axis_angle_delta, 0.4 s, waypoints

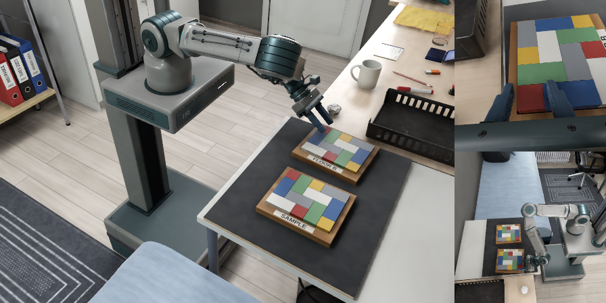R 517 238 59, 79 -6 -61, -7 -100 0, 44. Base. Camera 797 -791 852, -41 62 -67, 84 55 0

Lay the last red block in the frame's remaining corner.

position: -0.4 0.1 4.2; rotation: 0.05 -0.96 -0.28 0.1; gripper: 8.4
base: 0.0 0.0 0.0
